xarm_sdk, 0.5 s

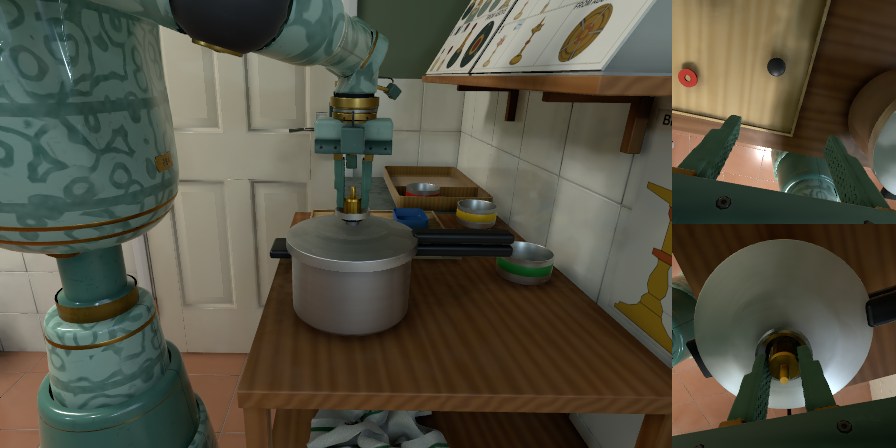R 441 -27 1028, 1 0 -100, 100 -9 1, 26. L 445 210 1047, 0 0 -100, -1 -100 0, 78. Base. Camera 415 -647 1207, 0 94 -33, 100 0 1
right.set_servo_cartesian([441.1, -27.3, 1028.1, 179.7, -0.2, 84.7])
right.set_gripper_position(201)
left.set_servo_cartesian([445.5, 210.0, 1047.0, 179.8, 0.0, -0.5])
left.set_gripper_position(606)
base.move(0.0, 0.0, 0.0)

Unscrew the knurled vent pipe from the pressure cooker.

right.set_servo_cartesian([441.1, -29.1, 1027.5, 180.4, 0.4, 149.3])
right.set_gripper_position(0)
left.set_servo_cartesian([443.8, 208.3, 1050.1, 180.1, 0.1, -0.1])
base.move(0.0, -0.2, 0.0)
